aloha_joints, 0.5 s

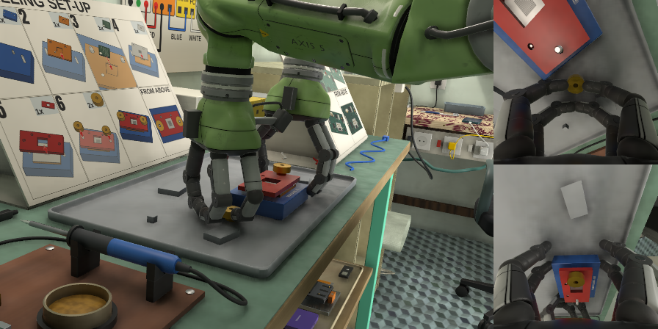R joints -14 -11 36 72 149 117 -23, 452 -69 25, 1 14 -99, -100 1 0, 72, tips 18 -44 147, 18 44 146, -18 46 147, -18 -46 146. L joints -14 8 9 80 139 120 114, 481 97 7, 0 0 -100, -78 63 0, 17, tips 18 16 130, 18 -17 130, -18 -6 130, -18 5 130. Torso joints 809. Base. Camera 231 619 222, 37 -90 -24, -91 -40 8
[-0.248, 0.133, 0.157, 1.402, 2.427, 2.093, 1.992, 0.14, 0.018, 0.016, 0.130, 0.018, -0.017, 0.130, -0.018, -0.006, 0.130, -0.018, 0.005, 0.130, -0.250, -0.186, 0.621, 1.262, 2.593, 2.033, -0.406, 0.57, 0.018, -0.044, 0.147, 0.018, 0.044, 0.146, -0.018, 0.046, 0.147, -0.018, -0.046, 0.146, 0.809, 0.000, 0.000, 0.000]

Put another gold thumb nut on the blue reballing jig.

[-0.261, 0.084, 0.270, 1.493, 2.268, 2.347, 1.919, 0.02, 0.018, 0.001, 0.121, 0.018, 0.006, 0.116, -0.018, 0.016, 0.114, -0.018, -0.016, 0.115, -0.250, -0.188, 0.622, 1.265, 2.593, 2.033, -0.406, 0.57, 0.018, -0.044, 0.146, 0.018, 0.044, 0.146, -0.018, 0.036, 0.146, -0.018, -0.035, 0.146, 0.809, 0.000, 0.000, 0.000]
